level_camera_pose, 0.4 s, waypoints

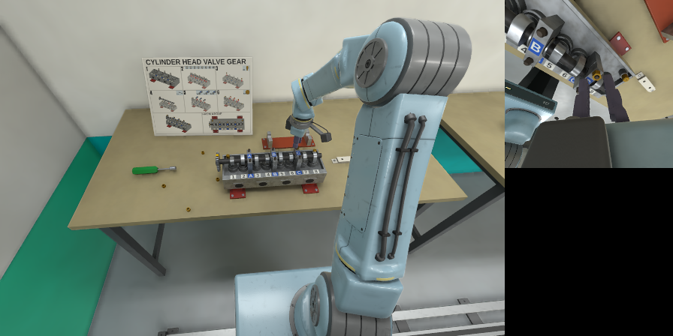R 150 514 541, 0 100 0, 50 0 86, 20. Base. Camera 673, 0 76 64, 100 0 0
R537629385500600500550500586020 B500500500

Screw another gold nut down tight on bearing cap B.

R504627371500600500583500556020
